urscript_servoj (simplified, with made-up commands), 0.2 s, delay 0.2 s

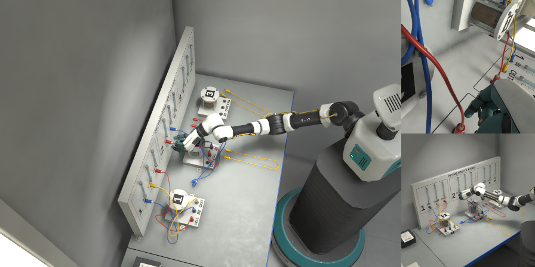R joints 33 37 78 30 -48 -87, 643 -565 191, 59 -72 -37, 66 69 -29, 16, tips 15 26 124, 15 70 125, 6 44 70, -10 40 62, -22 40 57. Torso joints 312. Base. Camera 1000 315 1762, -26 -46 -85, -86 51 -1
servoj([0.5806, 0.6396, 1.3693, 0.5221, -0.8367, -1.5170])
rq_move(213)
set_thumb([0.015, 0.026, 0.124])
set_index([0.015, 0.070, 0.125])
set_middle([0.006, 0.044, 0.070])
set_ring([-0.010, 0.040, 0.062])
set_little([-0.022, 0.040, 0.057])
set_torso([0.312])
set_base([0.000, 0.000, 0.0000])

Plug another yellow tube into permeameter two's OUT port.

servoj([0.4833, 0.6596, 1.5279, 0.4721, -0.8819, -1.4008])
rq_move(214)
set_index([0.015, 0.069, 0.125])
set_middle([0.006, 0.044, 0.072])
set_ring([-0.010, 0.041, 0.065])
set_little([-0.022, 0.040, 0.058])
set_base([0.000, 0.000, 0.0006])
